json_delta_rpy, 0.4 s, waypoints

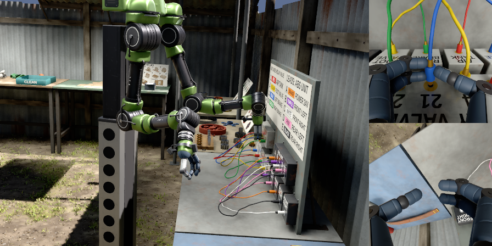R 371 -418 193, 26 -4 -96, 17 99 0, 24, tips 0 -21 129, 12 20 131, -12 20 130. L 572 284 183, 8 1 -100, -11 99 0, 7, tips 0 12 128, 12 -12 130, -12 -12 130. Base. Camera 680 -1820 766, -23 94 -24, 97 25 5

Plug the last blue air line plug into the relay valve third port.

{"right": {"position": {"x": -0.5, "y": 0.0, "z": 0.1}, "thumb": {"thumb_x": 0.0, "thumb_y": 0.2, "thumb_z": 0.0}, "index": {"index_x": 0.0, "index_y": 0.3, "index_z": 0.1}, "middle": {"middle_x": 0.0, "middle_y": 0.3, "middle_z": 0.1}}, "left": {"position": {"x": 17.4, "y": 3.3, "z": 1.4}, "grip": 0.00, "thumb": {"thumb_x": 0.0, "thumb_y": -13.5, "thumb_z": -6.9}, "index": {"index_x": 0.0, "index_y": 15.9, "index_z": -12.0}, "middle": {"middle_x": 0.0, "middle_y": 14.9, "middle_z": -9.9}}, "base": {"forward": 0.1, "left": 0.1, "turn_left": 0.0}}
